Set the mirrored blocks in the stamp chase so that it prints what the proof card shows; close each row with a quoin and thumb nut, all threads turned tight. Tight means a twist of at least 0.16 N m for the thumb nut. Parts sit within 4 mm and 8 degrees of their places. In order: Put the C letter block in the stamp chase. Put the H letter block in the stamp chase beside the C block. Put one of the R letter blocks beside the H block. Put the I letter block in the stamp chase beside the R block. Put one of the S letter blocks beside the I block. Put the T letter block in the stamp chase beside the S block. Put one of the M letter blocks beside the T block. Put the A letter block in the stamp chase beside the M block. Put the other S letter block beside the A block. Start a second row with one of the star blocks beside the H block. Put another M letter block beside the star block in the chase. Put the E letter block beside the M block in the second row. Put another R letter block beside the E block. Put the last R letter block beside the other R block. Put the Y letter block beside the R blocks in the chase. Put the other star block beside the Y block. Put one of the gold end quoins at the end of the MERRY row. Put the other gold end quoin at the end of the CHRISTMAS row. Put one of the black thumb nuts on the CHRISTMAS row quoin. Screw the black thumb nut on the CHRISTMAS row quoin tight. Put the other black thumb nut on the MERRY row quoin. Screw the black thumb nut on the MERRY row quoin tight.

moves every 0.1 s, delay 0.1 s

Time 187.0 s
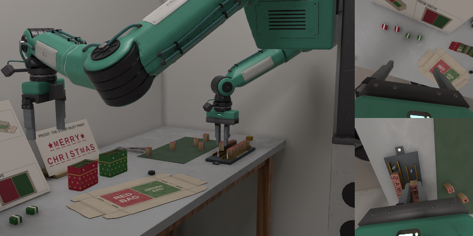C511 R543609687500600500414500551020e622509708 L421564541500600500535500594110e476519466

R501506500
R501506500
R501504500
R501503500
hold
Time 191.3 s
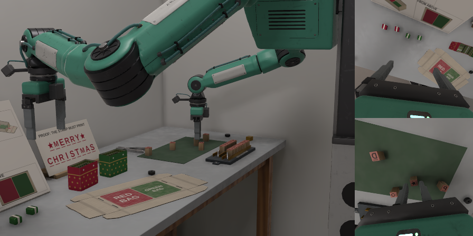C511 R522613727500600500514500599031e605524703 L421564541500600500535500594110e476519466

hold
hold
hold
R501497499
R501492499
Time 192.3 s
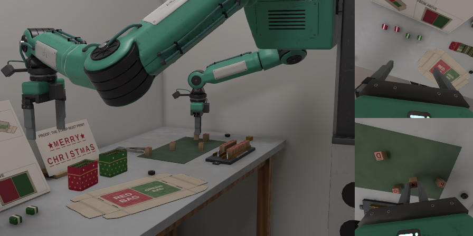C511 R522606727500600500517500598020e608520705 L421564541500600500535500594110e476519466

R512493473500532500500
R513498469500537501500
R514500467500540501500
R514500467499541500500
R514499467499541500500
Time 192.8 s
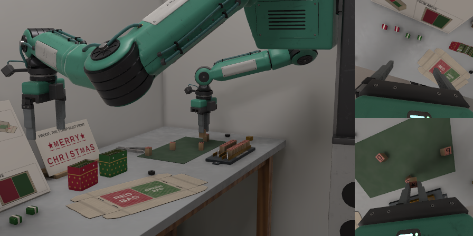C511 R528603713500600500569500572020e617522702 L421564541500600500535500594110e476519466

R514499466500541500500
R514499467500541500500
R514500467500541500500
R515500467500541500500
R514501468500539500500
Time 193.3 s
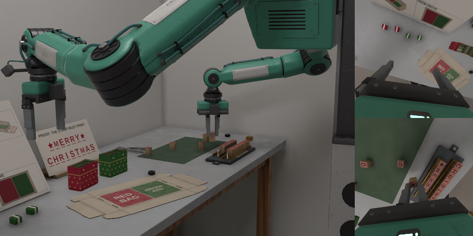C511 R535603695500600500600500504020e627531690 L421564541500600500535500594110e476519466

R512503473500534500500
R509506479500526500500
R506510487500516500500
R502511494500507500500
R501510498500502500500
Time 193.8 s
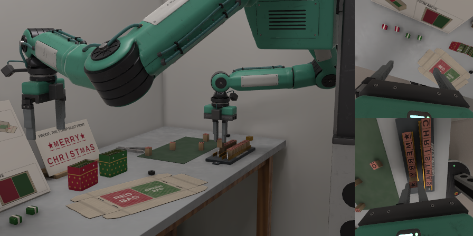C511 R540605683500600500587500451020e632540675 L421564541500600500535500594110e476519466

R501506499
hold
R501500500
hold
hold
R501500501
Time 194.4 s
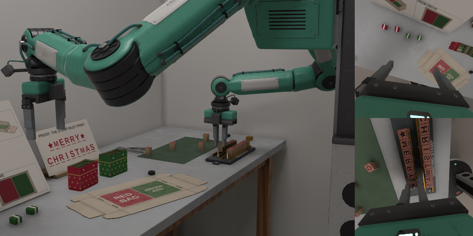C511 R540608682500600500586500450020e632541673 L421564541500600500535500594110e476519466

R501502502500501500500
R501503501
R501505500
R501506500
R501505501
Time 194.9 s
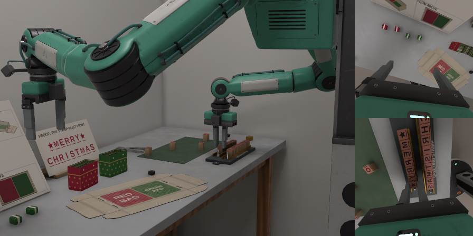C511 R540611683500600500586500449020e632542673 L421564541500600500535500594110e476519466

R501503500
R501502500
R501501500
hold
hold
R501499500
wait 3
R501500500500500500510
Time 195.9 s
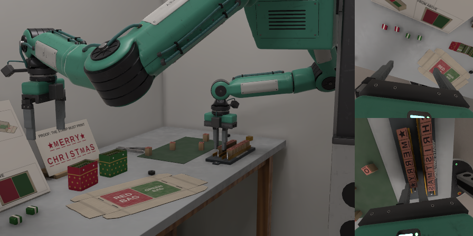C511 R540612683500600500586500449020e632542672 L421564541500600500535500594110e476519466

R501500500500500500508
hold
hold
R500498499
R501496499
R502493501
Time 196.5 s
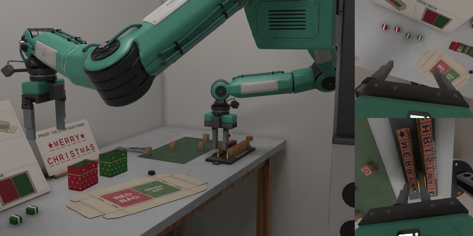C511 R540612683500600500586500449028e632542672 L421564541500600500535500594110e476519466

R504489506
R509488514500501500503
R516492527500502500500
R522495538500503500500
R526498545500503500500
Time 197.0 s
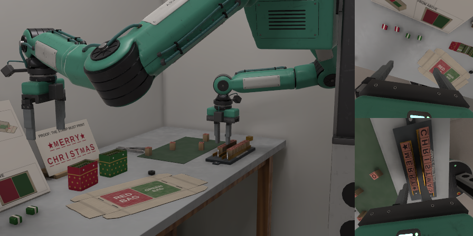C511 R544607689500600500585500448031e635539675 L421564541500600500535500594110e476519466

R528499549501503500500e514480514
R528499550501504500500e512481514
R528499550500504500500e509483512
R528499550500504500500e506486511
R529498550501504500500e504487511
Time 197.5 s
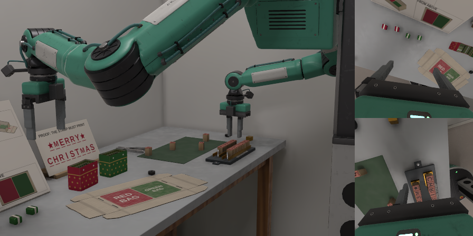C511 R559607715500600500582500442031e642529682 L421564541500600500535500594110e476519466

R529499550501503500500e502488511
R528500548500503500500
R525501544500503500500
R521502537501503500500
R515505525501502500500
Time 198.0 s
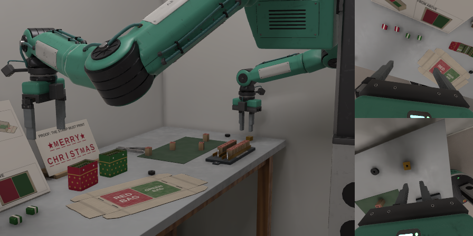C511 R573607742500600499578500437031e643523687 L421564541500600500535500594110e476519466

R509505514
R504504505
R501503500
hold
hold
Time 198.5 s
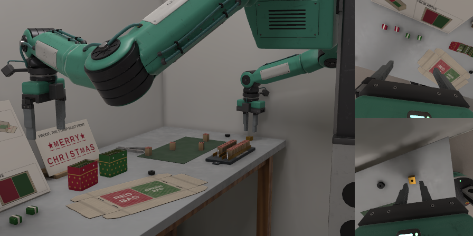C511 R578610749500600500577500436031e641523688 L421564541500600500535500594110e476519467

hold
R501498500
R501499501
R500502502500501500500
R500506503
R500510502
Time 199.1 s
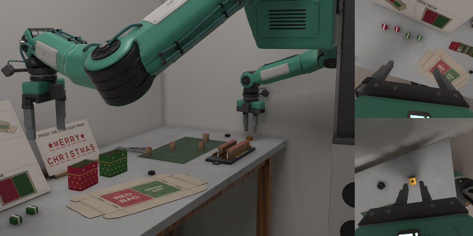C511 R578611750500600500576500436031e640524689 L421564541500600500535500594110e476519467

R501513501
R500512500
R500509499500500500469
hold
hold
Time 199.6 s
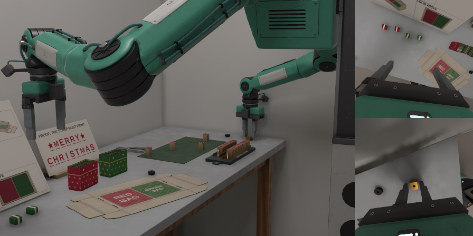C511 R577617751500600500576500435027e636527688 L421564541500600500535500594110e476519467

R501499499
R501498499
R501493499
R500486499
R499477497
R498472493
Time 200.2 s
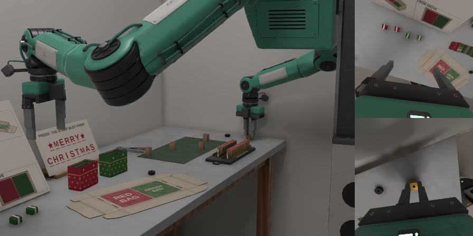C511 R578615751500600500576500435020e637526689 L421564541500600500535500594110e476519466

R492473482500499500500e513489501
R485479470500497500500e511493498
R478488458500497500500e507501494
R474496450500497500500
R472499446500496500500
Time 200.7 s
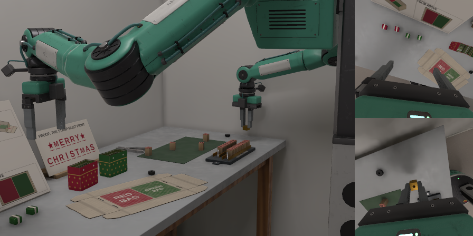C511 R571604739500600500578500438020e644522687 L421564541500600500535500594110e476519467

R471499445500496501500
R471499445499497500500
R471499445499497500500
R471499445500496500500e487516491
R472499445500496500500e485518491
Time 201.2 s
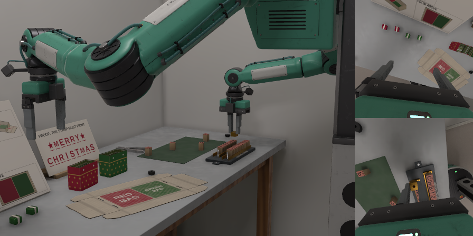C511 R555604710500600500582500443020e641530681 L421564541500600500535500594110e476519467

R472500447500496501500e482520489
R473501449499497501500e481521487
R478502457499498500500
R484504469500498500500
R492503483
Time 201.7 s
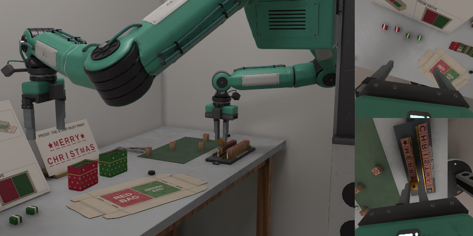C511 R540605683500600500585500448020e632540675 L421564541500600500535500594110e476519467

R498502493
hold
hold
hold
hold
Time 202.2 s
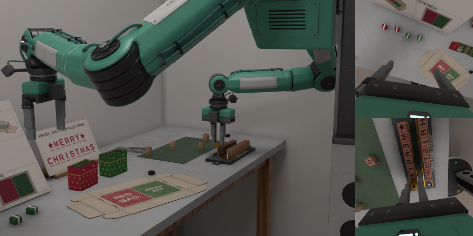C511 R538606679500600500586500449020e631542673 L421564541500600500535500594110e476519466

R501500500
R501502500
R501504501500499500500
R501505501
R501504500
R501504500
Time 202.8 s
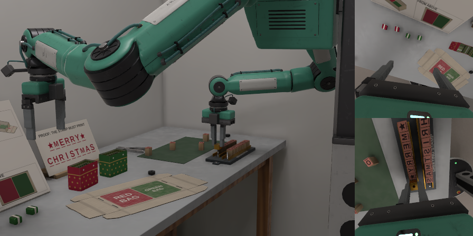C511 R538608679500600500586500450020e630542673 L421564541500600500535500594110e476519466

R501504500
R501504500
R501504499
R501504499
R501504499
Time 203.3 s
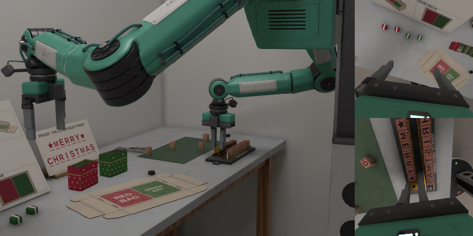C511 R538611679500600500586500450020e630543672 L421564541500600500535500594110e476519466

R501504500
R500503500
hold
hold
R501499500
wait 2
R501502500
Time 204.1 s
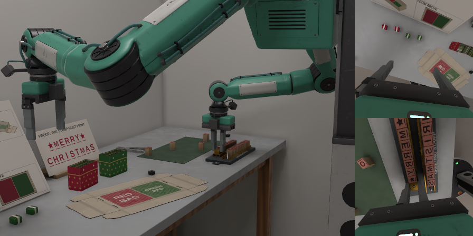C511 R538612679500600500586500450020e630543672 L421564541500600500535500594110e476519466

R501504500
R501504499
R501503499500500500510
R501502500500500500507
hold
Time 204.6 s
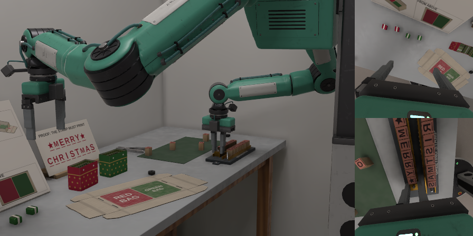C511 R538614679500600500586500450028e630544671 L421564541500600500535500594110e476519466

hold
R500499500
R500494500
R500487500
R498475499500498500500
R496467497500495500500e497493513
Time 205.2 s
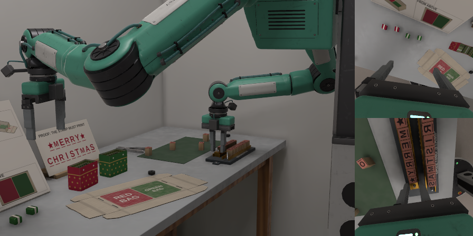C511 R538611680500600500587500450027e630543671 L421564541500600500535500594110e476519466

R483470493500486500500e484496518
R468475489500476500500e468499522
R453483485499466500500
R446491483498459500500
R443496480497455500500
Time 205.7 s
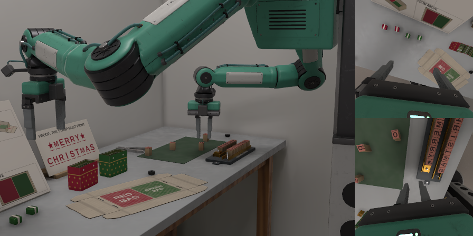C511 R522599674500600499599500490027e618542681 L421564541500600500535500594110e476519467

R442498479496455499500
R442499479496455499500
R443499480496455498500
R443498480497455498500
R442498480497454497500
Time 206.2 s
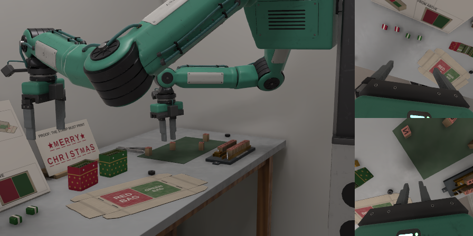C511 R490599664506600495574499567027e583542685 L421564541500600500535500594110e476519466

R443499481497455497500
R443498482498455497500
R444498482499455497500
R444498482500455496500
R446498483501456496500
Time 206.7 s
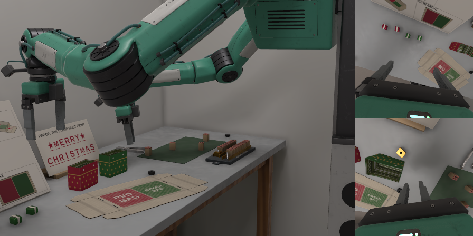C511 R459599654516599500499500600027e545534676 L421564541500600500535500594110e476519466

R450498485501460497500
R463498489501470498500
R478499493501481498500
R491500498501491499500
R499501500501497500500
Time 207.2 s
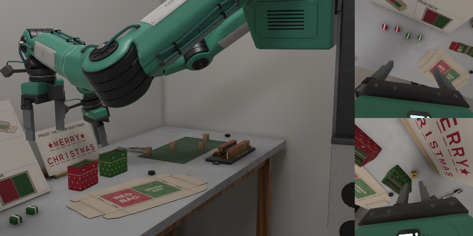C511 R438598648519597512446501584027e518521658 L421564541500600500535500594110e476519466

R502501501
R502501500
R502501500
hold
hold
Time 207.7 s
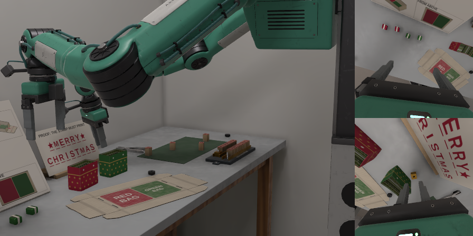C511 R438599648519597512445500584027e517520656 L421564541500600500535500594110e476519466

hold
hold
hold
R502499502
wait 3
R502502501
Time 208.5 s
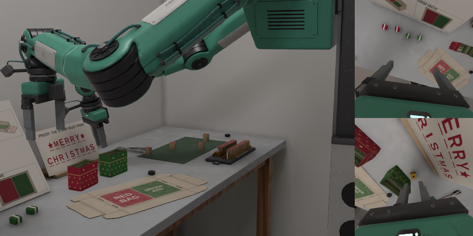C511 R438599649519597512445500584027e517521657 L421564541500600500535500594110e476519466

R503507501
R504513502
R504518503
R504522503
R505523502
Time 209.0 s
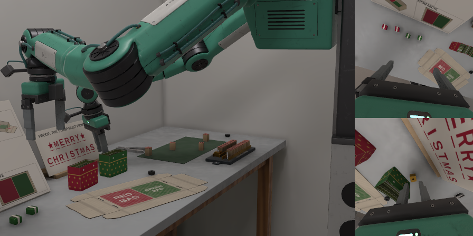C511 R439606650519597512445500584027e517522654 L421564541500600500535500594110e476519466

R506522502
R505520501
R504515502
R503508501500500500473
R503503501
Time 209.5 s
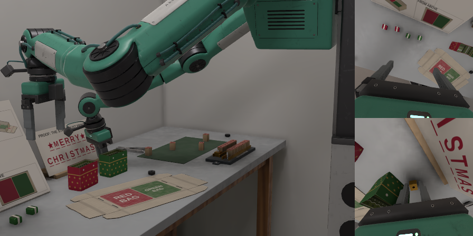C511 R440617651519597512445500584027e514522646 L421564541500600500535500594110e476519466

hold
hold
R503499501
R503494501
R503487501
R503475501
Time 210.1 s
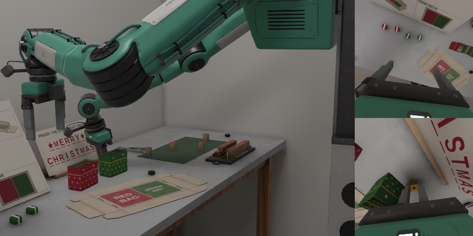C511 R440617650519597512445500584020e514521645 L421564541500600500535500594110e476519466

R503466500
R503462500e506495525
R503464500
R504470501
R508478502
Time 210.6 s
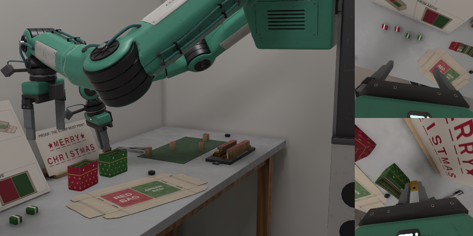C511 R441601650519597513445500584020e520522659 L421564541500600500535500594110e476519466

R521487504500498500500
R537495507500495500500
R552499510500493500500
R560499512500493500500
R564500512500492499500
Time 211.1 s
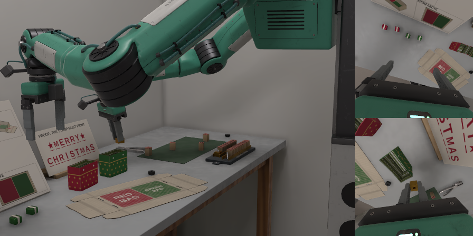C511 R455595653518597514440499580020e533527674 L421564541500600500535500594110e476519466

R564500511499492499500e549503537
R564500511499492499500
R564500511500492499500
R564500511500492500500
R564500511500492500500
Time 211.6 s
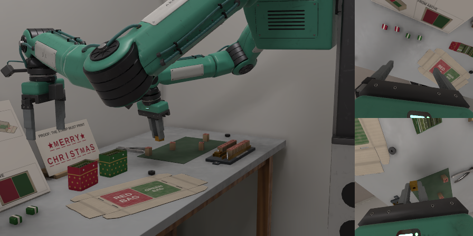C511 R489595659516597516429500570020e562529694 L421564541500600500535500594110e476519466

R565500512500492499500
R564500511500492499500
R563500511500492499500
R562501511500492500500
R557506510500493500500
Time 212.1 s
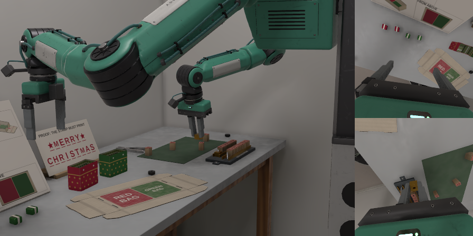C511 R523595665513597519419500559020e590520707 L421564541500600500535500594110e476519466

R550512508500494500500
R535518505500495499500
R519520503
R508518501
R502512500
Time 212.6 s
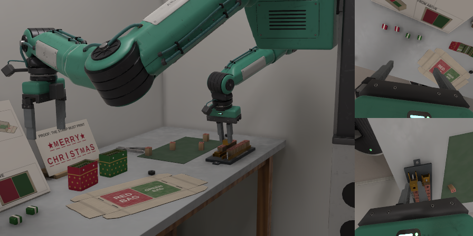C511 R545602668512597520414500551020e605512711 L421564541500600500535500594110e476519466

R500506499
R501501499
hold
hold
hold
